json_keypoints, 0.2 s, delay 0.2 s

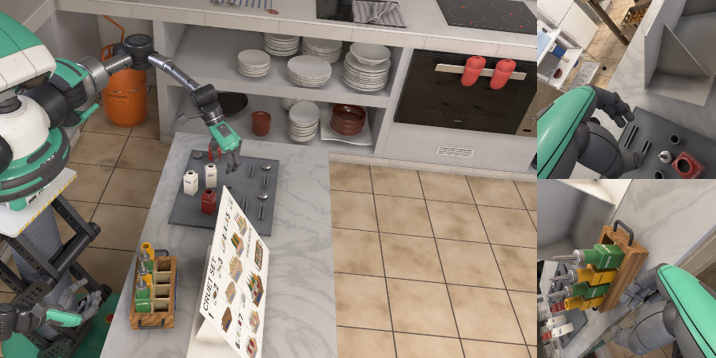R 322 -194 139, -2 100 -7, 68 -4 -74, 30, tips 15 24 125, 21 70 125, 4 69 125, -12 70 122, -28 72 109. L 479 304 226, -1 1 -100, -93 37 1, 38, tips 15 -21 124, 24 -73 125, 7 -73 125, -10 -40 66, -21 -39 60. Base. Camera 917 -818 1232, -19 73 -66, 94 32 9
{"right": {"points": [324.6, -313.4, 148.3, 305.4, -192.7, 157.9, 339.3, -194.8, 121.0], "thumb": [14.7, 24.2, 124.5], "index": [21.0, 69.5, 125.5], "middle": [4.1, 69.3, 125.3], "ring": [-12.4, 69.8, 121.7], "little": [-27.6, 72.0, 109.0]}, "left": {"points": [479.9, 303.6, 345.8, 451.6, 315.0, 226.1, 505.5, 293.8, 225.4], "thumb": [15.1, -20.5, 124.1], "index": [24.0, -73.5, 125.5], "middle": [6.5, -73.4, 125.5], "ring": [-9.9, -40.4, 66.1], "little": [-21.5, -38.7, 59.9]}, "base": [0.0, 0.0, 0.000]}

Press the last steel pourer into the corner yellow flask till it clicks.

{"right": {"points": [324.8, -313.8, 148.0, 305.6, -193.1, 157.7, 339.5, -195.2, 120.7], "thumb": [15.1, 23.7, 124.5], "middle": [4.1, 69.2, 125.4], "ring": [-12.5, 69.8, 121.8], "little": [-27.5, 71.4, 108.9]}, "left": {"points": [484.8, 327.3, 243.9, 457.0, 340.1, 124.3, 509.7, 315.6, 123.6], "thumb": [15.2, -20.3, 124.1], "index": [23.9, -73.6, 125.4], "ring": [-9.9, -40.5, 66.1], "little": [-21.2, -38.6, 59.9]}}
